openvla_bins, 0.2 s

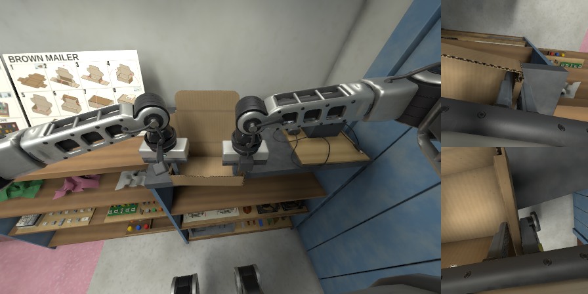R 59 81 458, -1 69 72, 100 -2 3, 20. L -137 75 458, 0 69 72, -100 -1 1, 9. Base. Camera 1234, 0 -70 -72

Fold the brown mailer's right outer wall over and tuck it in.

132 127 127 128 129 128 0 128 128 128 128 128 128 0 128 128 128
